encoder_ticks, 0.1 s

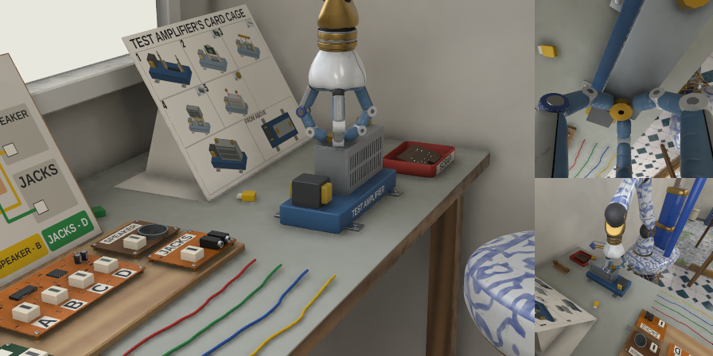R joints 25 18 52 107 -16 63 -163, 448 126 111, 0 -1 -100, -96 -27 0, 27, tips 0 -22 133, 18 10 132, -18 11 132. Torso joints 407. Camera -461 1105 503, 70 -64 -32, -68 -73 -2
2333,2254,2635,3264,1863,2760,195,27,0,-22,133,18,10,132,-18,11,132,407

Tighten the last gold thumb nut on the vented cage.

2331,2251,2632,3266,1865,2759,211,22,0,-23,133,15,9,133,-15,9,133,407
